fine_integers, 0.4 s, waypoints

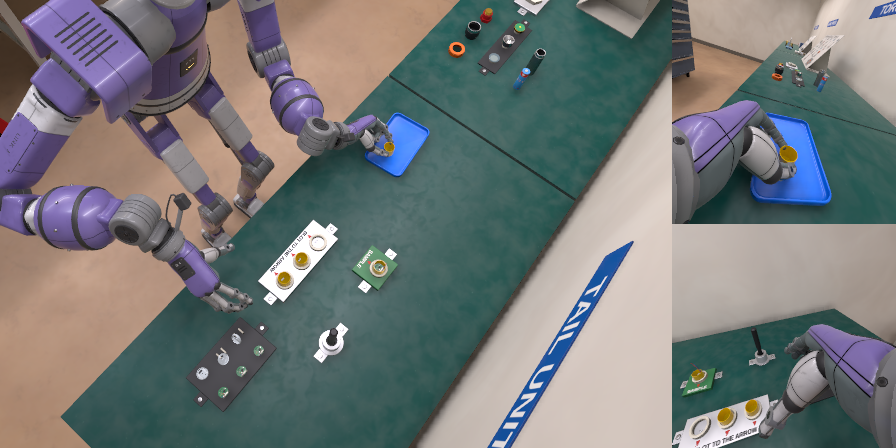R 434 -276 173, 32 52 -79, 85 -52 0, 96, tips 15 -12 123, 21 106 124, 4 106 125, -13 107 122. L 451 232 29, 72 25 -64, 33 -94 0, 12, tips 15 -29 124, 15 -67 125, 7 -44 68, -10 -41 59. Base. Camera 722 -396 1128, -20 32 -93, 78 63 5
43371,-27555,17311,-23595,-13242,-8113,9600,1501,-1207,12306,2111,10567,12423,395,10636,12531,-1255,10674,12161,45093,23227,2893,-26860,-4556,-12561,1176,1497,-2861,12408,1531,-6704,12492,652,-4370,6756,-987,-4061,5950,0,0,0

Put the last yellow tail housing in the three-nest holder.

43370,-27556,17309,-23595,-13241,-8113,9600,1492,-1200,12307,2113,10562,12425,393,10631,12533,-1256,10666,12164,45235,21524,6594,-27792,-2211,-13001,0,1527,-3649,12238,1637,-5817,12289,654,-4374,6293,-991,-4238,5614,-12,-15,0
